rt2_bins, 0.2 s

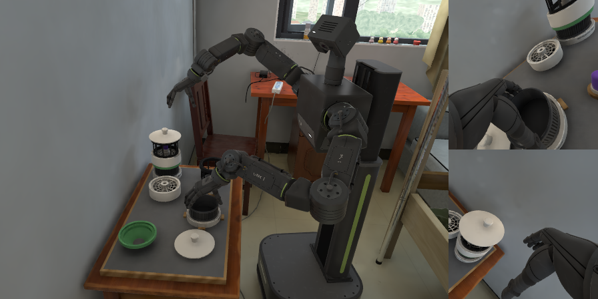R 601 -149 284, 0 0 -100, 100 0 0, 81, tips 13 -10 103, 18 89 104, 3 90 105, -11 90 102, -24 88 86. L 528 231 80, 0 -6 -100, -100 9 0, 81, tips 13 16 101, 18 -94 102, 3 -94 104, -11 -90 102, -24 -84 88. Base. Camera 572 1109 742, -11 -88 -46, -99 10 3

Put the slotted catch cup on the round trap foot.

0 128 128 128 128 128 128 0 128 128 128 128 128 128 128 128 128 128 128 128 128 128 128 136 132 134 128 128 128 0 128 131 126 128 125 125 128 125 125 128 124 125 128 124 126 128 128 128
